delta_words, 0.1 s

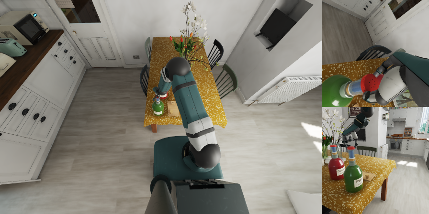R -32 824 604, 13 99 8, -52 0 85, 27, tips 14 17 124, 14 73 125, 7 45 63. Camera 1149, 0 87 50, 100 0 0

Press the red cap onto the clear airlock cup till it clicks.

R down 5 away 1 tipaway 0 close 15t501514498i502487497m500500500
